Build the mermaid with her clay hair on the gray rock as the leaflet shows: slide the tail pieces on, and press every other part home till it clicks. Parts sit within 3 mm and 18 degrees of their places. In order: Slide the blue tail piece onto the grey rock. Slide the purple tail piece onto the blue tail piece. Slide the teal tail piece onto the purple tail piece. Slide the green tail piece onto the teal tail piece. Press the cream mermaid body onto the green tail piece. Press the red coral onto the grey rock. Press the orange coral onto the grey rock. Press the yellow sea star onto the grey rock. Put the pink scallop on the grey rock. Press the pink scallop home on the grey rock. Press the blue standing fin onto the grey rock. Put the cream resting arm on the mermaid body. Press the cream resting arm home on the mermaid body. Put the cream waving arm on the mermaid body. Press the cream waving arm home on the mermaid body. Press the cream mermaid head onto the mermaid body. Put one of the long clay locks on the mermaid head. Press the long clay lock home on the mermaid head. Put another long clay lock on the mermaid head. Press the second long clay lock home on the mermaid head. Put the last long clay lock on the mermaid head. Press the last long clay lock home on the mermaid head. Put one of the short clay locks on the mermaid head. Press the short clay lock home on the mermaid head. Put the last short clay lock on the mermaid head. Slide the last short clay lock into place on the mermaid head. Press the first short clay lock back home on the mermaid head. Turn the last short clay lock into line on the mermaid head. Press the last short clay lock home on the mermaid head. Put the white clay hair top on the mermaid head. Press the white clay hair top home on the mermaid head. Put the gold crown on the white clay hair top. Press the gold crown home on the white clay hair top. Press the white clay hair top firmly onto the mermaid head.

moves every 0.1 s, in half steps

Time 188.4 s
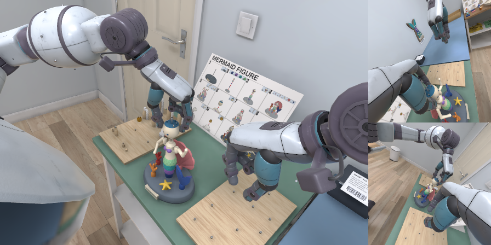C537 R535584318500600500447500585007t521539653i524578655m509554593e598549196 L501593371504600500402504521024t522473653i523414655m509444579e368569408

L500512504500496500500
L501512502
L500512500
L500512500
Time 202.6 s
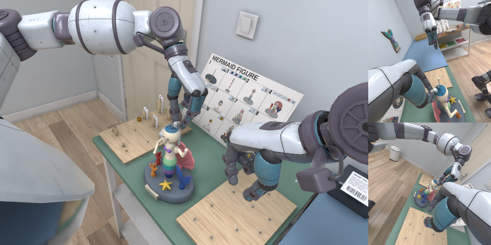C537 R535584318500600500447500585007t521539653i524578655m509554593e598549196 L506593377488597479420503560000t521457653i525429655m509444579e384556411

L500496500i500499500
L498490501t500504500i499496500
L496484502t500505500i499494500m500501505e497490497
L493480499497500488500e475500493
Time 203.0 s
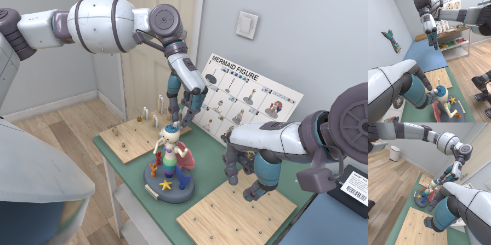C537 R535584318500600500447500585007t521539653i524578655m509554593e598549196 L506591377488597479420503560005t521460653i524426655m509445579e383555411

L488478497494504476500t500501500m500501510
L478484501489506464500i500498500m500499506
L473490503485508456500m500499505
L472500506484508453500m500500503
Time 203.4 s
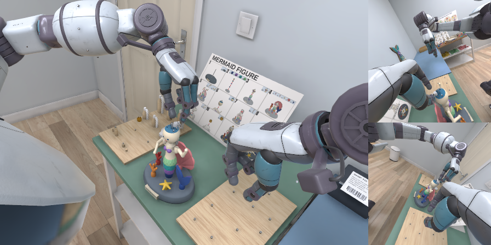C537 R535584318500600500447500585007t521539653i524578655m509554593e598549196 L503588377509596473426525562008t521462653i524422655m509445588e372562408

L475506507482508453500m500500503
L480512509483506461500
L486514508487506471500m500500502
L493512505489504481500
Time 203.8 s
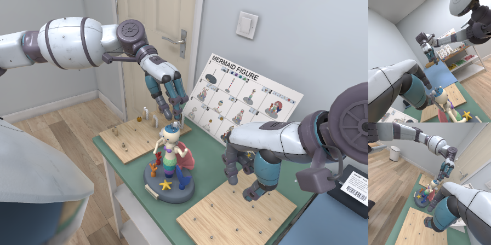C537 R535584318500600500447500585007t521539653i524578655m509554593e598549196 L500589378534586462440551562008t521462653i524422655m509445591e360571404

L497508503493502490500m500501502
L499504503498502494500
L498502501
hold
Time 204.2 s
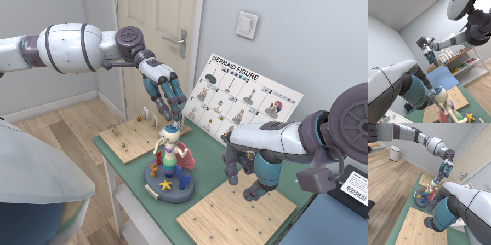C537 R535584318500600500447500585007t521539653i524578655m509554593e598549196 L500590378538583459444556561007t521462653i524422655m509446593e358573404

hold
hold
L500504500
L497508499
L497510499
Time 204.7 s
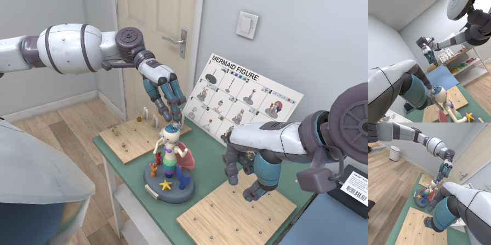C537 R535584318500600500447500585007t521539653i524578655m509554593e598549196 L499591378538583459444556561007t521462653i524422655m509446593e358573403

L498510501
L500510500e498494501
L499510498
L499510498
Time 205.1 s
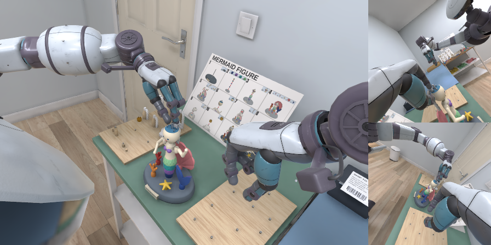C537 R535584318500600500447500585007t521539653i524578655m509554593e598549196 L499592378538583459444556561008t521462653i524421655m509446593e357573403

L499514498
L499516498i500503500
L499518498
L501522497i500505499
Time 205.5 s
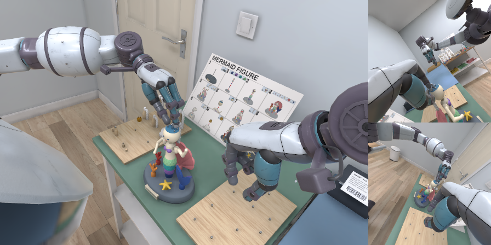C537 R535584318500600500447500585007t521539653i524578655m509554593e598549196 L499593378539583459444556561010t521462653i523417656m509446593e357573403

L503524497i501507499
L503528497i501509498
L502500499501500502500i501511498
Li502514498
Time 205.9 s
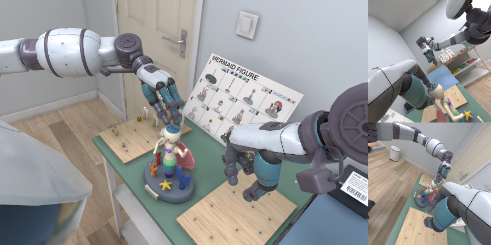C537 R535584318500600500447500585007t521539653i524578655m509554593e598549196 L499593378540582458444557560010t521462653i523417656m509446593e356573403

Li501513498
Li501509498
hold
hold
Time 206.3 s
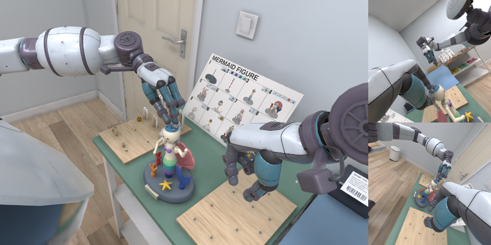C537 R535584318500600500447500585007t521539653i524578655m509554593e598549196 L499593378539582459444557560007t521462653i523423655m509446593e356573403

hold
L500508496502502504500i501506498
hold
hold
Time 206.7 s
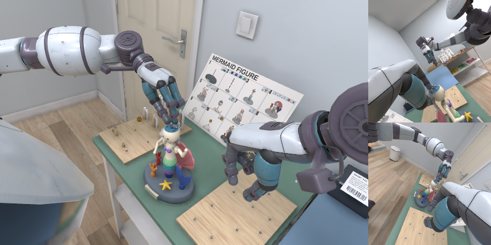C537 R535584318500600500447500585007t521539653i524578655m509554593e598549196 L499593378538583459444556561006t521462653i524423654m509446593e357573403

L500510496
Lt500501500i500505499
hold
L501510497i500504499
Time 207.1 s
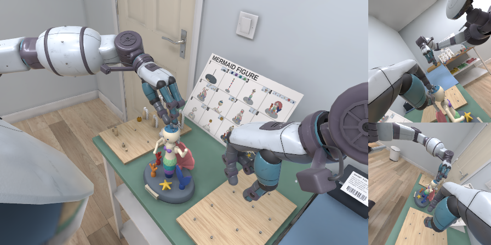C537 R535584318500600500447500585007t521539653i524578655m509554593e598549196 L499593377538583459444556561007t521462653i524423654m509446593e357573403

Li500504499
Li500504500
hold
hold
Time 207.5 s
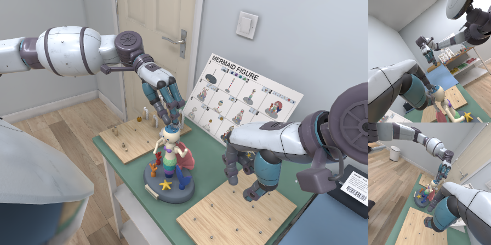C537 R535584318500600500447500585007t521539653i524578655m509554593e598549196 L499593377538583459444556561008t521462653i523422655m509446593e357573403

L499498498t500502500i500502499
L498486496
L499484498i500500499
L500486504i500498500
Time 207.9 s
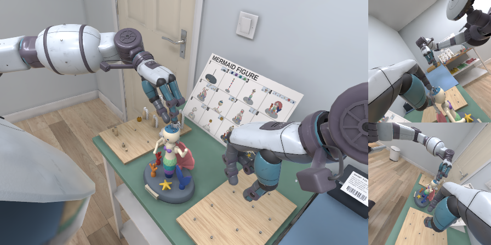C537 R535584318500600500447500585007t521539653i524578655m509554593e598549196 L499591377538583459444556561009t521464653i524424654m509446593e357573403

L503486527503510501500i499496500
L505484552504520505500
L510490579508532508500e579480536
L514500594513542510500e610470544
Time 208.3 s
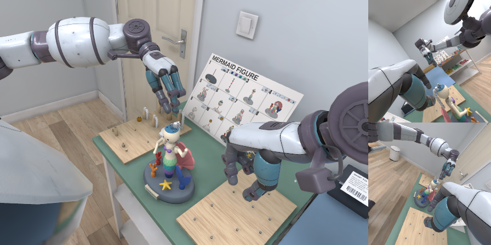C537 R535584318500600500447500585007t521539653i524578655m509554593e598549196 L499588387531585457451552569011t521464653i523420654m509446593e366571407

L519512601517552510500
L524522596520558511500
L525534589522562510500
L524540581524562509500e653482521
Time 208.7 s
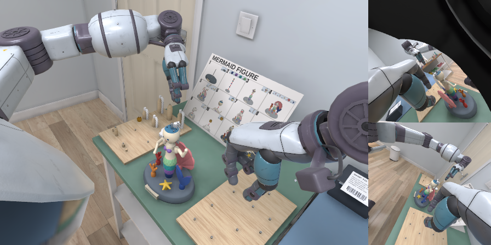C537 R535584318500600500447501585007t521539653i524578655m509554593e598549196 L502592407510591460480541589011t521464653i523420654m509446593e394567415

L521544569523558508500e633484510
L518544557521552504500e610480503
Re500502500 L519544549520546502500e591452494
L516540541518540501500e578416484
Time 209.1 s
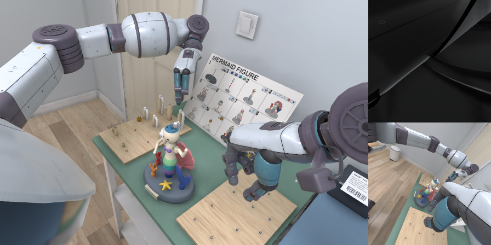C537 R535584318500600499447501585007t521539653i524578655m509554593e598549196 L506602420496596472514529595011t521464653i523420654m509446593e417562415

L513538536517536499500e569410479
L511538535516534497500e564422477
L513548540516538497500e569450479
L516564547517542495500e567480484
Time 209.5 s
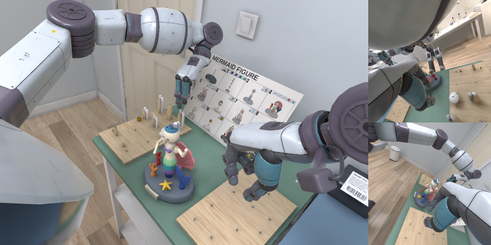C537 R535584318500600500447500585007t521539653i524578655m509554593e598549196 L508610428492598483538519590011t521464653i523420654m509446593e431548411

L515570544515538496500e553506492
L510558533512528497500e532516497
L505540522507518497500e521508498
L501524513506510498500e510502498
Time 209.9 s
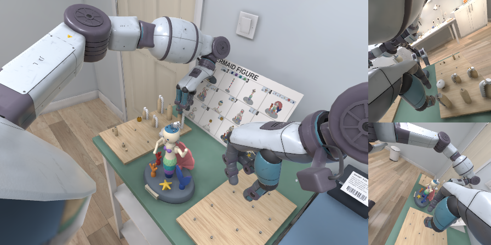C537 R535584318500600499447500585007t521539653i524578655m509554593e598549196 L510622436492599491557512581011t521464653i523420654m509446593e439550410

L501512506e506500499
L501506502502502499500e503502501
Le498502501
hold
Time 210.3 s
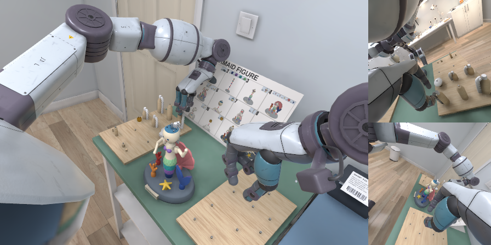C537 R535584318500600500447500585007t521539653i524578655m509554593e598549196 L510624437492599493559510580011t521464653i523420654m509446593e440550410

hold
hold
L501506502
L502512504
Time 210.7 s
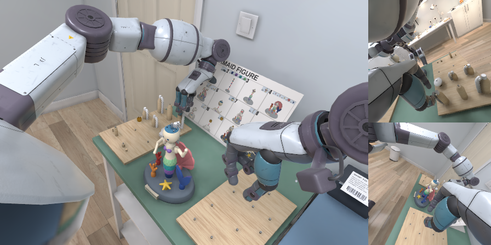C537 R535584318500600500447500585007t521539653i524578655m509554593e598549196 L510625437492599493559510580011t521464653i523420654m509446593e440550410

L502516504
L501514502
L500508500
hold
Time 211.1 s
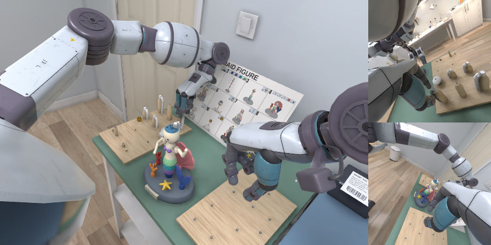C537 R535584318500600500447500585007t521539653i524578655m509554593e598549196 L510627437492599493559510580011t521464653i523420654m509446593e440552410

hold
L500500500t501498500
Lt500495500i500502500
hold
Lt500496500i500502500
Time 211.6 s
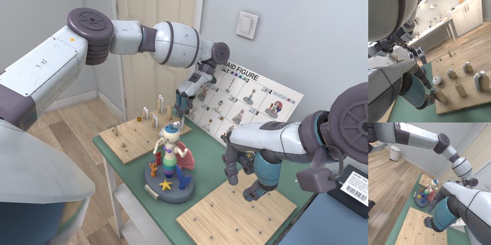C537 R535584318500600500447500585007t521539653i524578655m509554593e598549196 L510627437492599493559510580006t521460653i523422654m509446593e440552410

Lt500496500i500503500
hold
Lt500496500i500503500
Lt500496500i500503500
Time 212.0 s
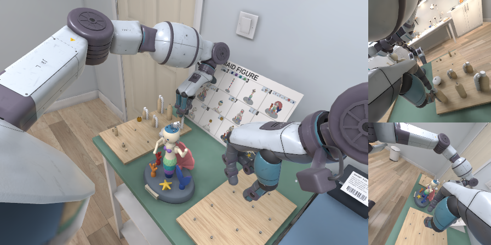C537 R535584318500600500447500585007t521539653i524578655m509554593e598549196 L510627437492599493559510580000t521456653i524425654m509446593e440552410

Lt500496500
Lt500496500i500503500
Lt500496500i500503500
Lt500499500i500501500
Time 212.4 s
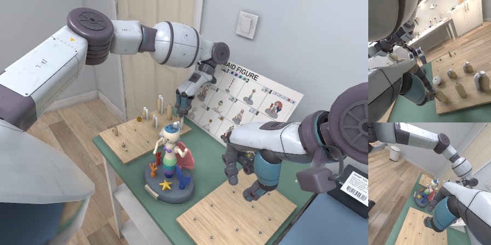C537 R535584318500600500447500585007t521539653i524578655m509554593e598549196 L510627437492599493559510580000t521453654i524426655m509446593e440552410

Lt501496498i501504498m500500497
Lt501495498m500501496
L500500500t501493498i501506499
L499488498m500500496
